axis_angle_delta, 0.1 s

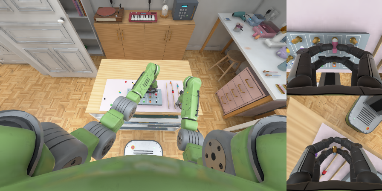R 417 -290 63, -12 -7 -99, -54 84 0, 0, tips 18 -7 146, 18 6 145, -18 13 147, -18 -11 147. L 546 -48 57, -2 0 -100, -1 -100 0, 7, tips 18 12 130, 18 -11 131, -18 -6 130, -18 6 130. Base. Camera 98 0 792, 48 1 -87, 2 -100 0

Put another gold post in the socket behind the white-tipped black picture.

right position: 0.0 0.0 0.0; thumb: 0.0 0.2 -0.1; index: 0.0 -0.3 -0.1; middle: 0.0 -0.6 -0.2; ring: 0.0 0.6 -0.3
left position: -0.1 0.1 0.2; rotation: -0.93 -0.36 -0.03 0.2; gripper: 0.0; thumb: 0.0 -0.1 -0.1; index: 0.0 0.2 -0.2; middle: 0.0 0.2 -0.1; ring: 0.0 -0.2 -0.1
base: 0.0 0.0 0.0
